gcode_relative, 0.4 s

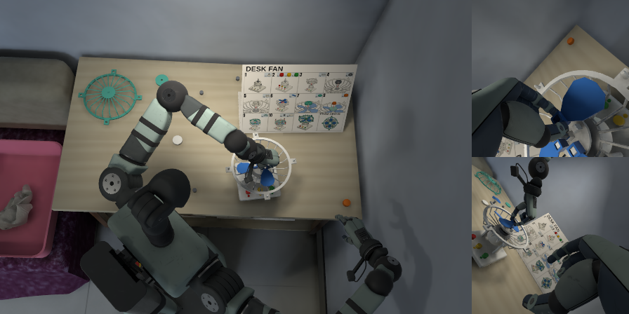R 461 -332 310, 13 37 -92, 33 86 39, 35, tips 12 7 104, 13 72 105, 6 37 62, -9 34 55. L 473 -22 200, -4 8 -100, -82 56 8, 5, tips 13 -27 104, 13 -51 105, 6 -38 53, -8 -36 47. Base. Camera -7 -260 1580, 29 23 -93, 71 -70 5

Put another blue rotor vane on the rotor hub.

T1 G91 G1 X0.0 Y0.4 Z0.1 A0.0 B0.0 C0.0 S35.0
T2 G91 G1 X-4.0 Y10.3 Z-8.4 A-8.9 B-3.2 C-2.0 S0.0
